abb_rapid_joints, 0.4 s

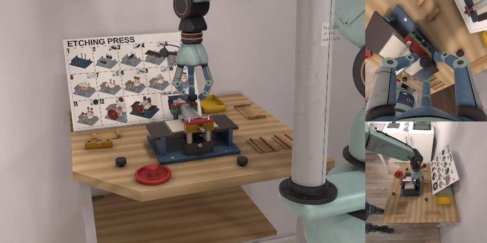R joints -23 34 91 -2 51 98, 500 210 131, 0 0 -100, 27 -96 0, 37, tips 0 -26 147, 23 13 147, -23 14 146. Torso joints 308. Base. Camera -558 561 482, 89 -27 -36, -30 -95 -2
MoveAbsJ [-22.6,33.9,90.7,-2.5,50.6,98.3], vmax, fine, tool0;
g_MoveTo 37.0;
Set_thumb [0.0,-26.4,146.6];
Set_index [22.8,13.4,146.7];
Set_middle [-23.0,13.5,146.5];
Set_torso [307.6];
Set_base [0.0,0.0,0.0];

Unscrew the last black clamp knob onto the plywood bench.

MoveAbsJ [-22.7,34.1,90.9,-2.8,50.1,154.0], vmax, fine, tool0;
g_MoveTo 28.0;
Set_thumb [0.0,-21.4,146.6];
Set_index [18.9,10.4,146.7];
Set_middle [-19.0,10.5,146.5];
Set_base [-0.2,-0.1,0.0];
